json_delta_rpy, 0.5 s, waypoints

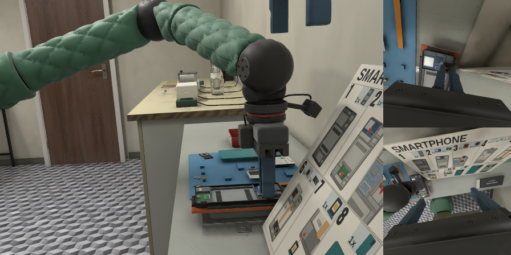R 772 -299 1176, 0 0 -100, 0 -100 0, 110. L 782 -126 909, 0 0 -100, -4 -100 0, 11. Camera 643 -675 1147, 2 98 -22, 100 -4 -6

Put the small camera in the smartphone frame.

{"right": {"position": {"x": -0.3, "y": 0.0, "z": 0.2}, "rotation": {"roll": -0.1, "pitch": -0.1, "yaw": 0.0}}, "left": {"position": {"x": -2.3, "y": -0.7, "z": -3.0}, "rotation": {"roll": 0.0, "pitch": 0.1, "yaw": -0.5}, "grip": 0.08}}
